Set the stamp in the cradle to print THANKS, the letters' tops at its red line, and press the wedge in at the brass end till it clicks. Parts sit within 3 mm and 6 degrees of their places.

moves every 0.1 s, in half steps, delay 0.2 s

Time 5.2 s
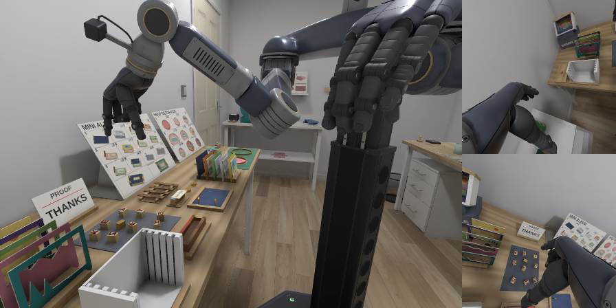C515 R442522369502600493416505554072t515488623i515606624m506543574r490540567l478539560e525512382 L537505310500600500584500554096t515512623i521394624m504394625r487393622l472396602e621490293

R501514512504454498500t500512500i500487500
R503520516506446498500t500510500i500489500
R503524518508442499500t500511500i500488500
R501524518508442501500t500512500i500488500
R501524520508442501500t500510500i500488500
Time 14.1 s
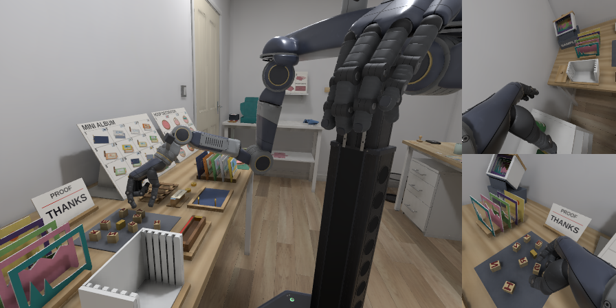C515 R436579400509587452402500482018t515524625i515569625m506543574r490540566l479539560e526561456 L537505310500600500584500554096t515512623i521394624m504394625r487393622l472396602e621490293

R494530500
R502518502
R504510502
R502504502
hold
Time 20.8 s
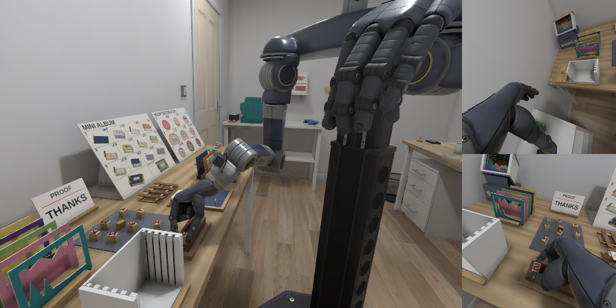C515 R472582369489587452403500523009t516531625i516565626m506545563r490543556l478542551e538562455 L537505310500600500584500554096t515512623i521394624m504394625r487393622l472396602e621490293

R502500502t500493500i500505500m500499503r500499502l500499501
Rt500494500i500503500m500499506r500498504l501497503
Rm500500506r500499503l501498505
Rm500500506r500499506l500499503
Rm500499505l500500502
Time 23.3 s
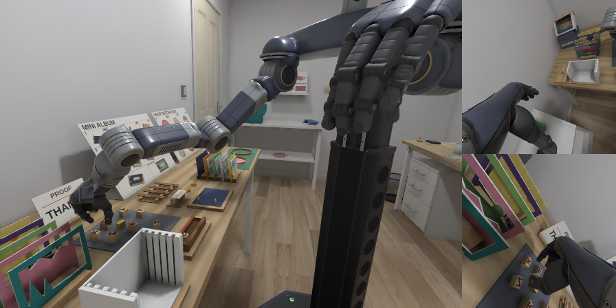C515 R417579377504595531400501510018t515523625i515570626m507543574r490540566l479539559e485532425 L537505310500600500584500554096t515512623i521394624m504394625r487393622l472396602e622490293

hold
R486518505
R472534506500502500500
R480534505
R494528502
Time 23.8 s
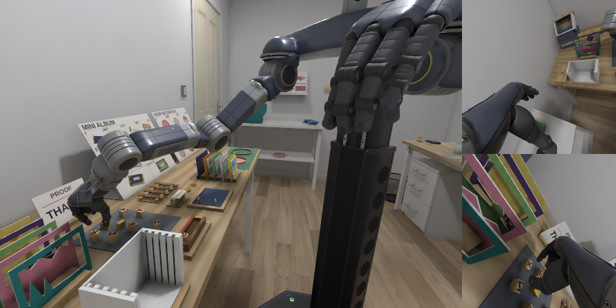C515 R414582377503595531400500510018t515523625i515570626m507543574r490540566l479539559e485532424 L537505310500600500584500554096t515512623i521394624m504394625r487393622l472396602e622490293

R500520504
R502510502
hold
hold
hold
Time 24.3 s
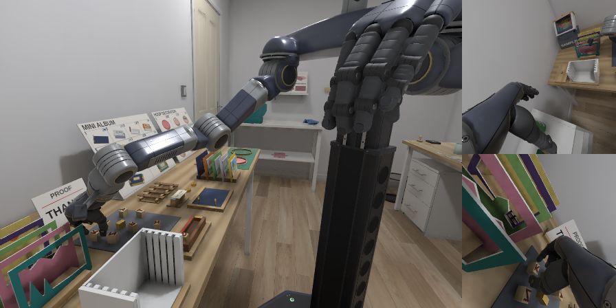C515 R412588377503595531401500510018t515523625i515570626m507543574r490540566l479539559e485530421 L537505310500600500584500554096t515512623i521394624m504394625r487393622l472396602e622490293

Rt499505500i500493500
hold
Rt500505500i501493500
Rt500505500i501493500
Rt500505500i501493500
Rt501504499i501494498
Rt501510496i502488495m500500497r500500497l500500498
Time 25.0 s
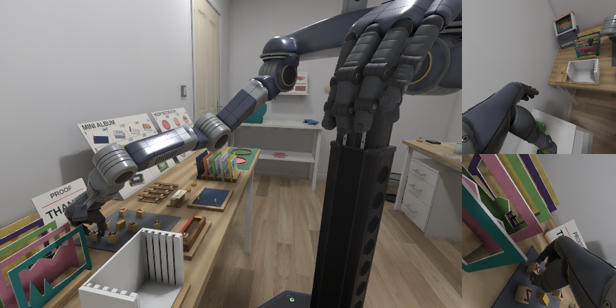C515 R412588377503595531401500510010t515529625i515563626m507543574r490540566l479539559e485530421 L537505310500600500584500554096t515512623i521394624m504394625r487393622l472396602e621490293

Rt502517494i503483493
R502492504t502518494m500500497r500500497l501500497
R502480504t502518495m500500497r500500497
R502466502498492500500m500500497l501500498e491500517
R504452502500480500500m500500497r500500497l500500498
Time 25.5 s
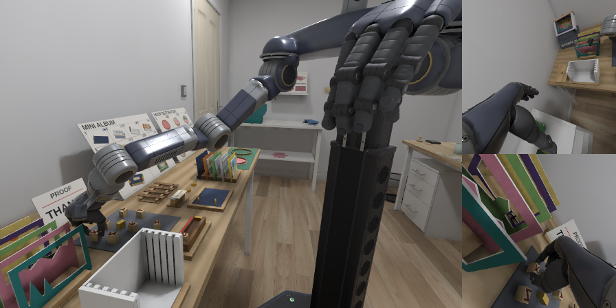C515 R412588377503595531401500510008t515529624i516560625m507543572r490540564l479539557e485530422 L537505310500600500584500554096t515512623i521394624m504394625r487393622l472396602e621490293

R508456503500466500500
R516476503500452500500m500500497r499500497l500500498
R524492502500446500500
R532494502500446500500m500500497r500501498l500501498
R540494501500446500500
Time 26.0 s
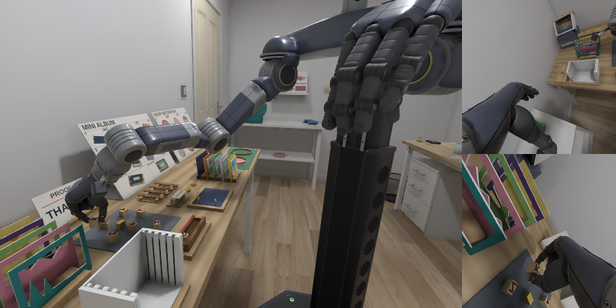C515 R414578377495595530401500485008t515529624i517561625m507544567r490540559l479539554e485535432 L537505310500600500584500554096t515512623i521394624m504394625r487393622l472396602e622490293

R544492501500446500500e523530553
R546492501500446500500m500501498r500501499l500501499e521524551
R546492501500444498500
R544494501500444498500
R544494501500446500500r499501499l500501499
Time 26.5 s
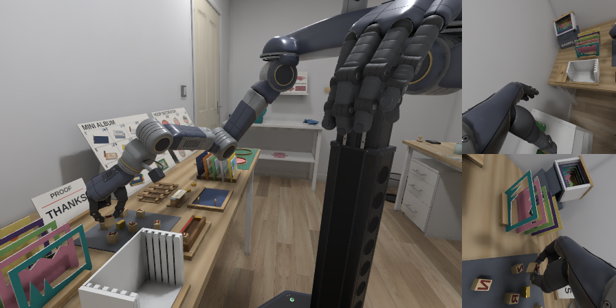C515 R424576377480595524422499437008t515529624i517561625m507544564r490541557l479541552e492545448 L537505310500600500584500554096t515512623i521394624m504394625r487393622l472396602e621490293

R546494501500446500500
R544494501500446498500
R544494503500446498500
R544494503500444500500
R542496503500444500500
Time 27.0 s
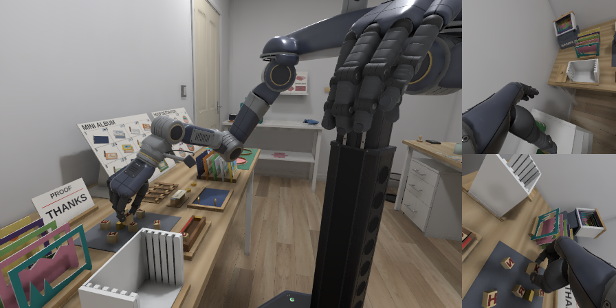C515 R436574376471595511465500406008t515529624i517561625m507545563r490542556l478542550e498549458 L537505310500600500584500554096t515512623i521394624m504394625r487393622l472396602e621490293

R542498503500446498500e489490521
R542496501500446498500
R542498501502444500500t503518494r500501500
R542500503502444500500
R540498503500446500500
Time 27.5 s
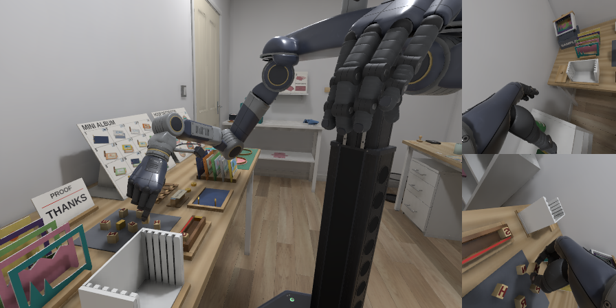C515 R448573376469595494517499402008t515529624i517561625m507545563r490542556l478542550e498549464 L537505310500600500584500554096t515512623i521394624m504394625r487393622l472396602e621490293

R540498501500446498500
R542500501500444498500
R542500501500444500500
R540500499500446500500
R538500500502446500500
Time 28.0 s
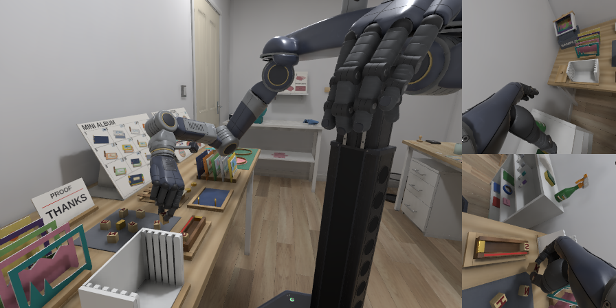C515 R460573375476595479566500424008t516530624i516561625m507545563r490543556l478542550e493545464 L537505310500600500584500554096t515512623i521394624m504394625r487393622l472396602e621490293

R536498502502446500500
R532500500500450500500e471474482
R524500500500460498500
R514506501500474498500
R506516502500488500500
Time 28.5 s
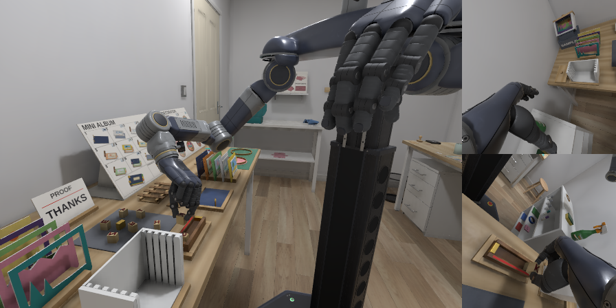C515 R471573375489595470594500467008t516530624i516561625m507545563r490543556l478542550e486540459 L537505310500600500584500554096t515512623i521394624m504394625r487393622l472396602e621490293

R502518502
hold
hold
hold
R500508500
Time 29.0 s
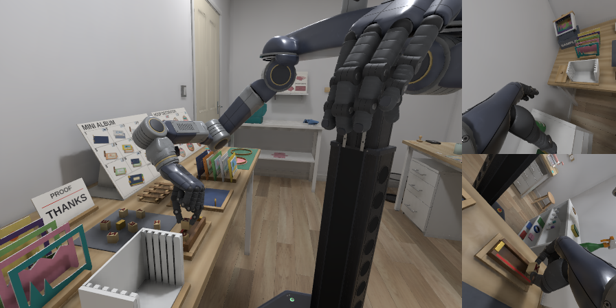C515 R473576375494595469598500479008t516530624i516561625m507545563r490543556l478542550e485539457 L537505310500600500584500554096t515512623i521394624m504394625r487393622l472396602e621490293

R502518500
R502520500
R502516500
R502514500
R500512500
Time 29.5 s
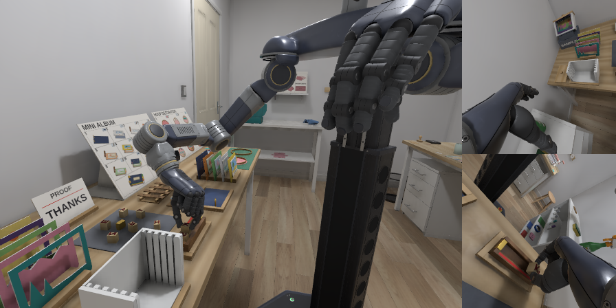C515 R473580374493595469598500478008t516530624i516561625m507545563r490543556l478542550e486540457 L537505310500600500584500554096t515512623i521394624m504394625r487393622l472396602e621490293

R500508496
R500504494
Rt503516495i502483494
R500498500
hold
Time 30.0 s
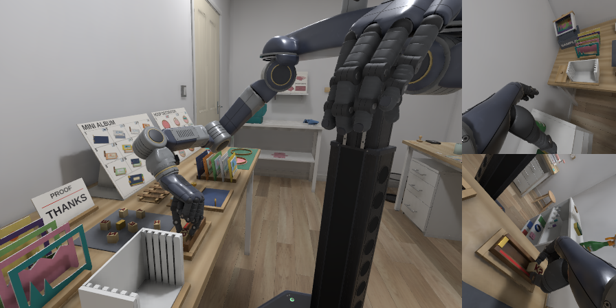C515 R472583373493595469598500478008t516530624i516561625m507545563r490543556l478542550e486540456 L537505310500600500584500554096t515512623i521394624m504394625r487393622l472396602e621490293

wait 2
Rt501513497i502487496
Rt500504499i500496499
Rt500499500i500501500
Rt500498500i500502500
Rt500497500i500503500
Rt500496500i500504500
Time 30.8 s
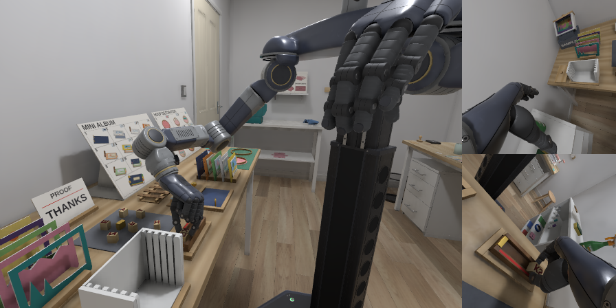C515 R472582373493595469598500478009t517529624i516562626m507545563r490543556l478542550e486540456 L537505310500600500584500554096t515512623i521394624m504394625r487393622l472396602e621490293

Rt499496500i499506500m500499505r500498503l500498504
Rt499498500m500498507r500497504l500499503
Rt499499500m500499508r500498507l501498505
Rt499500500m499500506l501499503
R500496502m499501504r500500504
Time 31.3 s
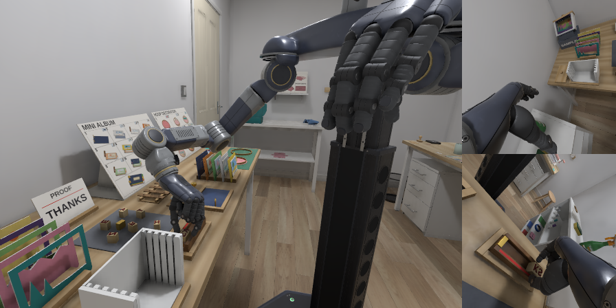C515 R472582373493595469598500478017t516524624i515568626m507544565r490542558l478541553e486540456 L537505310500600500584500554096t515512623i521394624m504394625r487393622l472396602e621490293

R500486502m500500502l500500502
R502472502m500501502r500500502
R500464504496506500500l500500502
R494464504494512502500
R480474507492518503500l501500501
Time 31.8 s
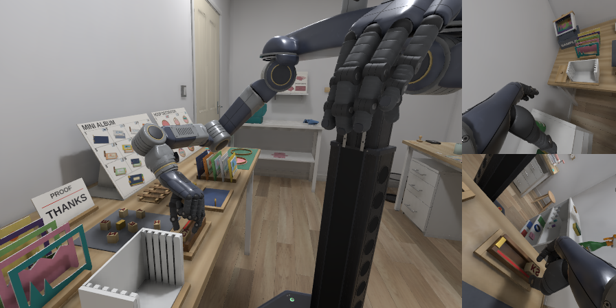C515 R472579373493595469598500478018t515524624i515570626m506543573r490540565l478539557e486539456 L537505310500600500584500554096t515512623i521394624m504394625r487393622l472396602e621490293

R462486508488522503500l501500501
R441496512488522505500e499498518
R421502515488522505500
R411510518488522507500
R415520515490522507500
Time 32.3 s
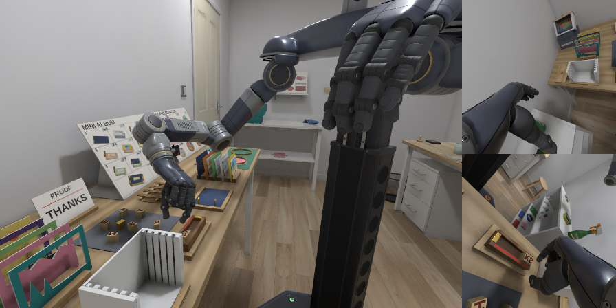C515 R463574374485592463592500462018t515524624i515570626m506544574r490540566l479539559e487540461 L537505310500600500584500554096t515512623i521394624m504394625r487393622l472396602e621490293

R431524514492518506500
R453520511494514504500
R476510506496508504500
R494502502
hold
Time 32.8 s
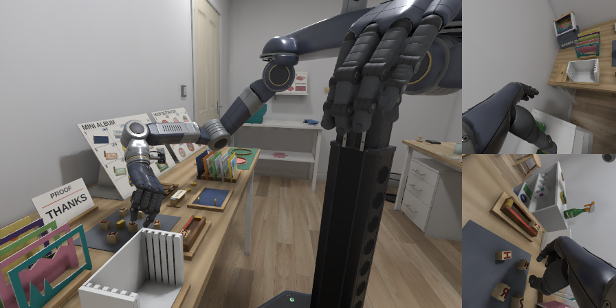C515 R442579377474588459584500446018t515524624i515570626m506544574r490540566l479539559e486539461 L537505310500600500584500554096t515512623i521394624m504394625r487393622l472396602e621490293

hold
hold
hold
R515516491500502498500
R527532482500504498500
R519534489
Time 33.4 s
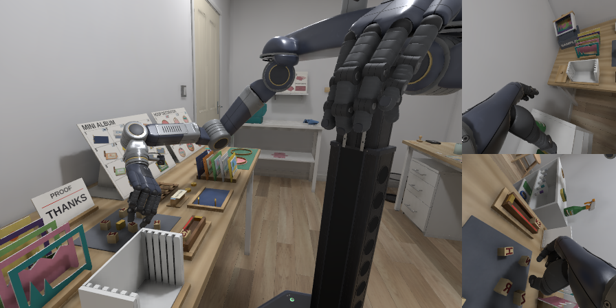C515 R441579377472587459583500445018t515524624i515570626m506544574r490540566l479539559e486539461 L537505310500600500584500554096t515512623i521394624m504394625r487393622l472396602e621490293

R508528497
R502520502
R500512502
hold
hold
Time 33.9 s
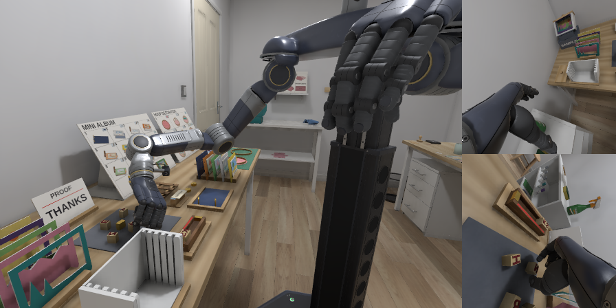C515 R444587375473587460582500443018t515524624i515570626m506544574r490540566l479539559e489543460 L537505310500600500584500554096t515512623i521394624m504394625r487393622l472396602e621490293

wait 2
Rt500504500i500494500
Ri500493500
Rt499504500i500493499
Rt500504500i501493499
Rt500504500i501494500
Rt500503499i500497499
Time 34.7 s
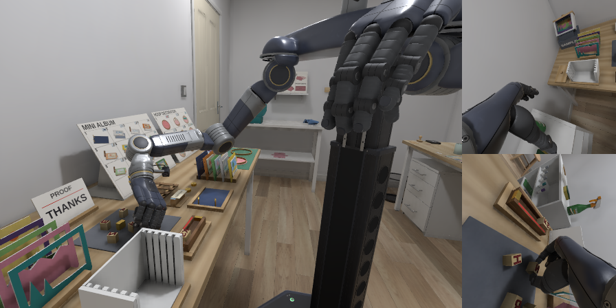C515 R444588375473587460582500443011t515528624i515564626m506544574r490540566l479539559e489543460 L537505310500600500584500554096t515512623i521394624m504394625r487393622l472396602e621490293

Rt501509497i501492497m500500498r500500498l500500499
Rt501515495i502486494m500500497r500500497l500500497
R502498502t502516495i503485494m500500497r500500497
R502486502t502516496i503484495m500500497r500500497l501500497
R502472502i502485495m500500497r500500497
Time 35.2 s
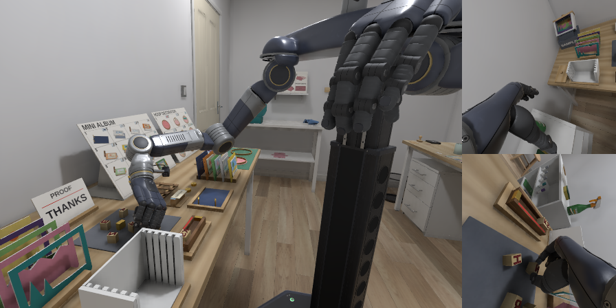C515 R444588375473587460582500443008t515529624i515561625m506544573r490540564l479539558e489543460 L537505310500600500584500554096t515512623i521394624m504394625r487393622l472396602e621490293

R502458502498494500500t501516495m500500497r500500497l501501498e484484507
R506450504498488500500m500500497r500500497l500500498
R520460505500482500500
R536474506500478500500m500500497r500501497l500500498
R559480508500478500500
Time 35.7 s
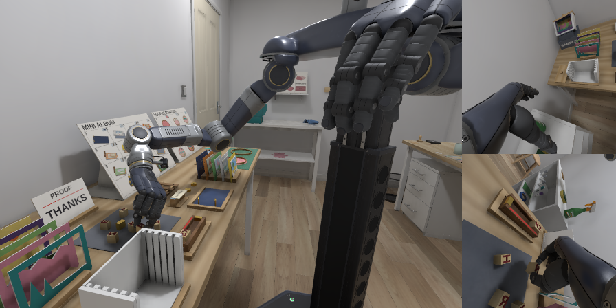C515 R445579375474587458585499447008t515530624i515561625m506544568r490540560l479540554e487540461 L537505310500600500584500554096t515512623i521394624m504394625r487393622l472396602e621490293

R575480511500478500500m500500497l500501499
R583484513500476500500
R583490513500478498500m500501498r500501499l500501499e521514513
R569496510502480498500
R547502507502484500500
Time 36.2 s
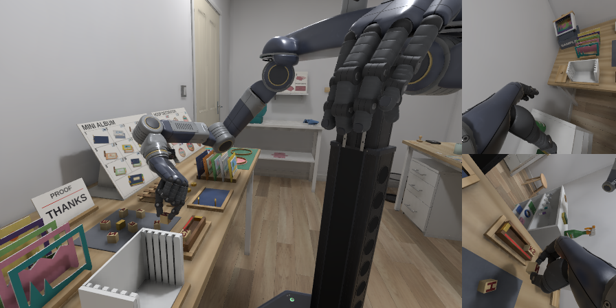C515 R462573377483587453594500467008t515530624i515561625m506545564r490541557l478541552e491543464 L537505310500600500584500554096t515512623i521394624m504394625r487393622l472396602e621490293

R524514504r499502499l500501500
R510520501500498498500
R502514502
hold
hold
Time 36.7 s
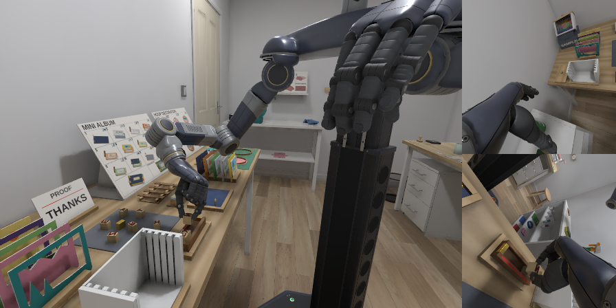C515 R473575379489587453597500477009t515530624i515561625m506546563r490543556l478542551e495546465 L537505310500600500584500554096t515512623i521394624m504394625r487393622l472396602e621490293

hold
R502508500
R502518500
R502520502500502502500
R502518502
R502514500498500500500
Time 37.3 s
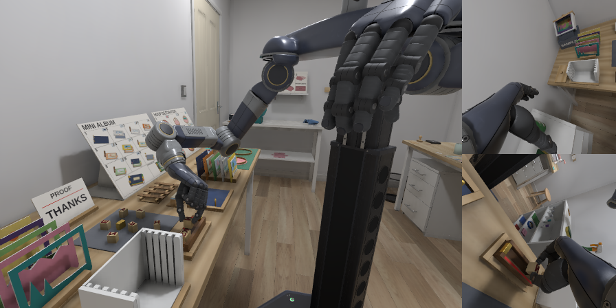C515 R474578378490587453597499477009t515530624i515561625m506546563r490543556l478542551e495546465 L537505310500600500584500554096t515512623i521394624m504394625r487393622l472396602e621490293

R500512498
R500508496
R500504494
hold
R500498500
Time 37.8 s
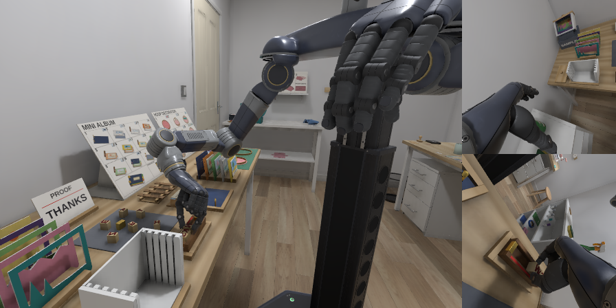C515 R473582378489587452597499477009t515530624i515561625m506546563r490543556l478542551e497547465 L537505310500600500584500554096t515512623i521394624m504394625r487393622l472396602e621490293

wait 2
Rt501512497i502488496
Rt500504499i500496499
Rt500499500i500501500
Rt500498500i500502500
Rt500497500i500503500
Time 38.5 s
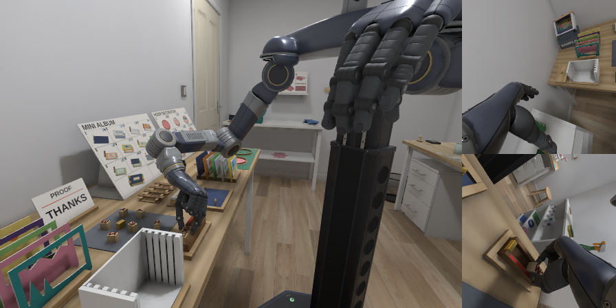C515 R473582377489587452597500477009t515530624i515561625m506546563r490543556l478542551e496547464 L537505310500600500584500554096t515512623i521394624m504394625r487393622l472396602e621490293

Rt500496500i500504500
Rt500496500i500505500m500498504r500498504l501498503
Rt500498500m500499504r500499504l500499503
Rm500498508r500498506l500499504
Ri500501500m500500506r500500504
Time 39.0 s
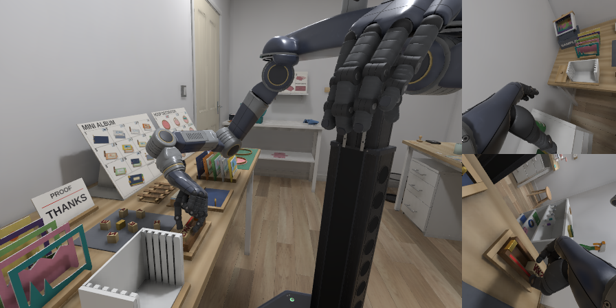C515 R473582377489587452597500477017t515524624i515568625m506544565r490542558l478541553e496547464 L537505310500600500584500554096t515512623i521394624m504394625r487393622l472396602e621490293

R502496502m500500502r500500504
R502486502m500500502r500500502l501498503
R500472502500502500500m500500502r500500502
R500464504500516500500r500500502l501499503
R496462506500530500500m500500502
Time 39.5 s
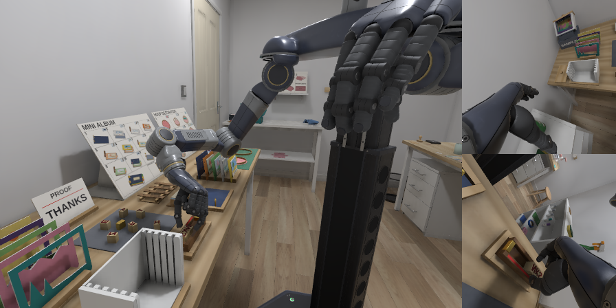C515 R473580377489587452597500477018t515524624i515570625m506543572r490541564l478539557e496547464 L537505310500600500584500554096t515512623i521394624m504394625r487393622l472396602e621490293

R489474513500544500500r500499501e533518520
R475488520500554500500e545522521
R456492531498558500500
R439492542498558500500
R427494551500558500500
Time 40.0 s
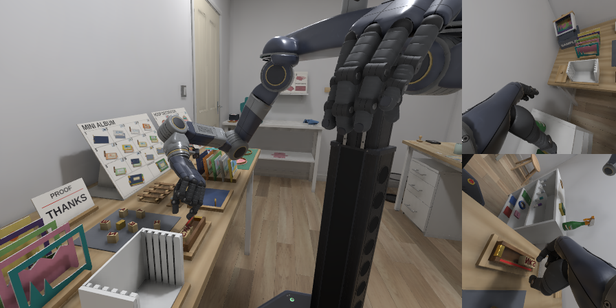C515 R468574380472587460582499442017t515524624i515570625m507543574r490540566l479539559e503551468 L537505310500600500584500554096t515512623i521394624m504394625r487393622l472396602e621490293

R421498553500558502500
R419502553500558502500
R419504553500558502500
R417510553500558502500
R417514553500558500500e498500502
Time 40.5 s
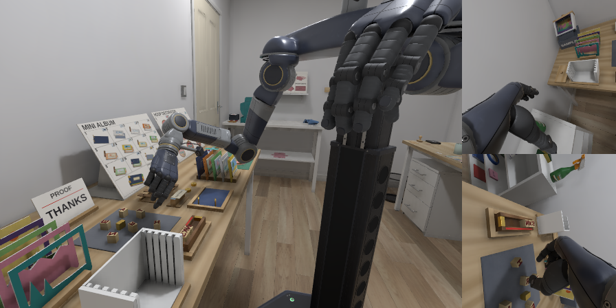C515 R446573394455587481538499407017t515524624i515570625m507543574r490540566l479539559e512554470 L537505310500600500584500554096t515512623i521394624m504394625r487393622l472396602e621490293

R423518549500558500500e494498500
R429518545502556502500
R444516534502548502500
R459510523500536502500
R481504511500520502500
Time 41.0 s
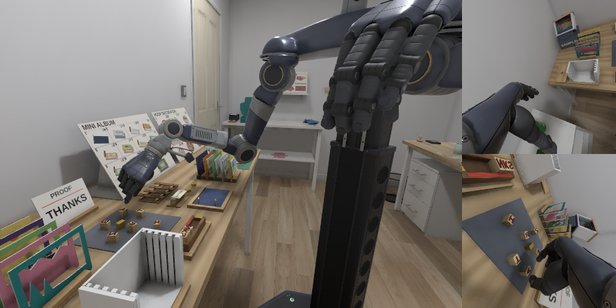C515 R425577407451587505488500401017t515524624i515570625m507543574r490540566l479539559e512555470 L537505310500600500584500554096t515512623i521394624m504394625r487393622l472396602e621490293

R494500504
hold
hold
R499518486
R494536474
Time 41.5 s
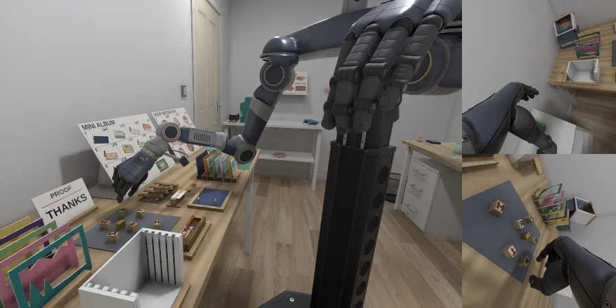C515 R419579411452587514471500404017t515524624i515570625m507543574r490540566l479539559e511555468 L537505310500600500584500554096t515512623i521394624m504394625r487393622l472396602e621490293

R495538480
R498528494
R502518500
R504510502
hold
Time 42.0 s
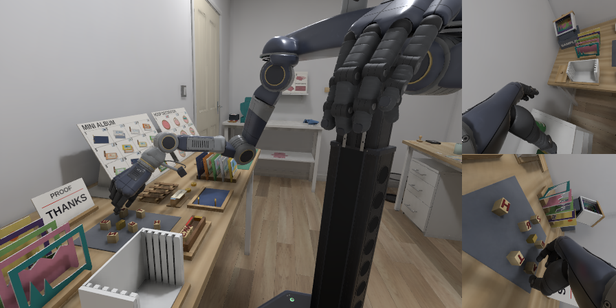C515 R418586407452587514471500404017t515524624i515570625m507543574r490540566l479539559e511555467 L537505310500600500584500554096t515512623i521394624m504394625r487393622l472396602e621490293

hold
R500500502
hold
Rt500503500i500496500
Rt500504500
Ri500495500
Rt500503500i500495500
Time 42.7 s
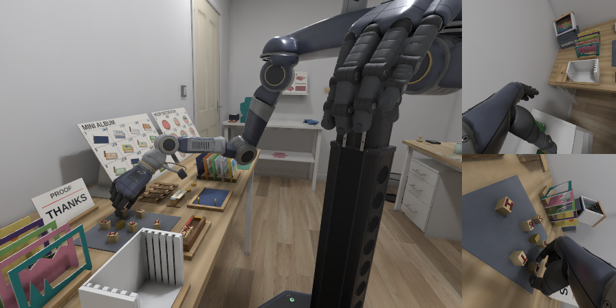C515 R418588407452587514471500404015t515525624i515568625m507543574r490540566l479539559e512555467 L537505310500600500584500554096t515512623i521394624m504394625r487393622l472396602e621490293

Rt500503500i500495500
Rt500503500i500495500
Rt500502500i500496499
Rt500508498i501491497m500500498r500500498l500501498
Rt501515495i502485494m500500497r500500497l501500497
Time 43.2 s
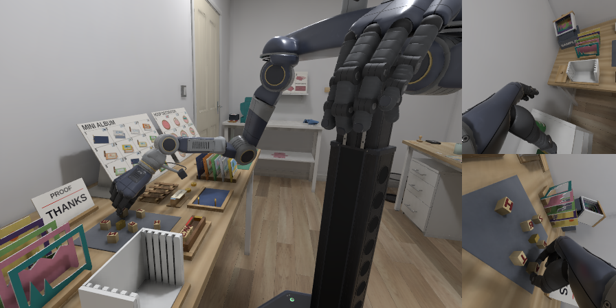C515 R418588407452587514471500404009t515528624i515563626m507543574r490540566l479539559e512555467 L537505310500600500584500554096t515512623i521394624m504394625r487393622l472396602e621490293

Rt502517495i503485495m500500497r500500497l501500497
R502496502t502518495i503484495m500500497r500500497l501501497
R502486502m500500497r500500497l501500498
R502474502m500500497r500500497l500500498
R502458502500488502500t502516495i502483494m500500497r500500497l500500498
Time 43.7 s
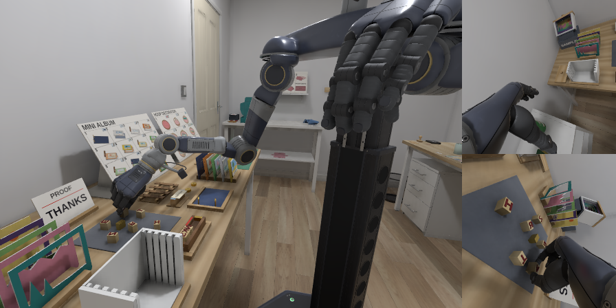C515 R419587407452587514471500404007t515530624i516561625m507543570r490540562l479540555e512555467 L537505310500600500584500554096t515512623i521394624m504394625r487393622l472396602e621490293

R508450501500472500500
R518464497500460500500m500500497r500501497l500501498
R528484494500452500500
R543490487500448500500m500500497
R559488478500448500500
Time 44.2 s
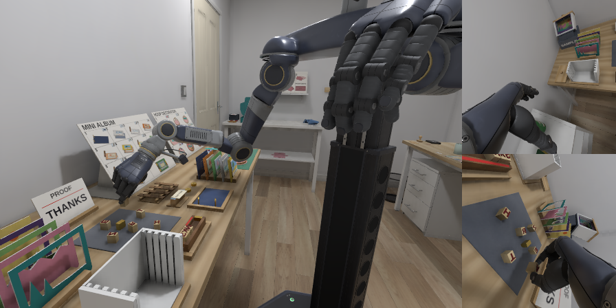C515 R421578406450586503495500400007t515530624i516561626m507544566r490541558l479540552e508553470 L537505310500600500584500554096t515512623i521394624m504394625r487393622l472396602e621490293

R570488473500448498500m500501498r500501499l500501499e495494514
R574488471500448498500
R574488471500448498500
R576490469500448498500m500501500r499502499
R576494469500448500500
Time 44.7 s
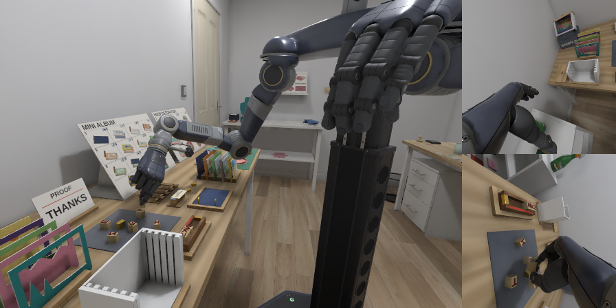C515 R439575399454586478543500410008t515530624i516561626m507544563r490542556l478541551e507551473 L537505310500600500584500554096t515512623i521394624m504394625r487393622l472396602e621490293

R574496469500448500500
R574496469500448498500
R572496469500448498500
R568500470500448498500e467482492
R560500472500450500500
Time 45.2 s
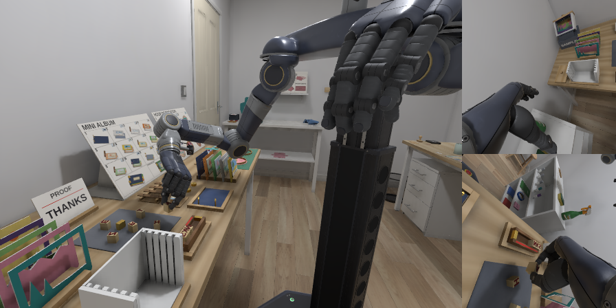C515 R460573389471586459581500442008t515530624i516561626m507545563r490543556l478542551e504550473 L537505310500600500584500554096t515512623i521394624m504394625r487393622l472396602e621490293

R547500481502458500500
R535502486500468498500
R520512493500482498500
R506520500500494500500
R502514502
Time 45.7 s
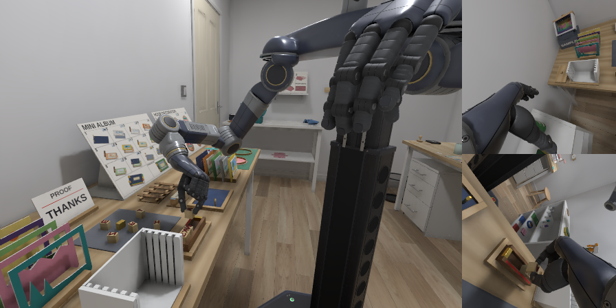C515 R474574383489587451597500478008t515530624i516561626m507545563r490543556l478542551e497546469 L537505310500600500584500554096t515512623i521394624m504394625r487393622l472396602e621490293

hold
hold
hold
R502508500
R502518498
R502520500
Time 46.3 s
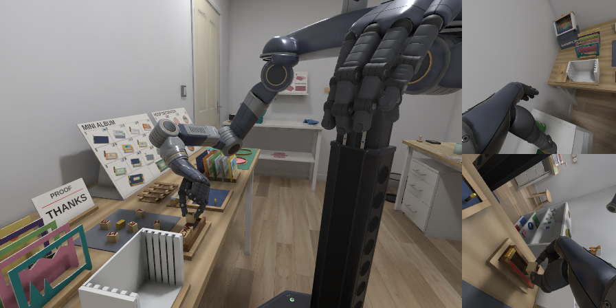C515 R474577383489587451598500479008t515530624i516561626m507545563r490543556l478542551e497547469 L537505310500600500584500554096t515512623i521394624m504394625r487393622l472396602e621490293

R500516502
R500514500
R500512498
R500508496
R500504494
